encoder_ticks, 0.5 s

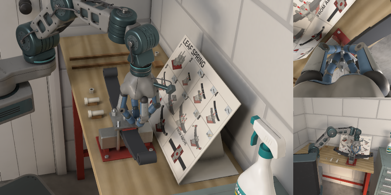R joints 9 73 39 61 1 80 120, 292 -501 128, 0 0 -100, -92 38 0, 18, tips 0 -18 157, 19 0 157, 0 19 158, -20 0 157. Torso joints 572. Base. Camera -388 -1307 913, 55 62 -56, 77 -64 5
2150,2877,2489,2747,2054,2956,3417,18,0,-18,157,19,0,157,0,19,158,-20,0,157,572,0,0,2048

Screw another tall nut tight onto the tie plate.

2150,2876,2490,2747,2054,2955,3418,22,0,-20,157,19,0,157,0,20,158,-20,0,157,572,0,0,2048
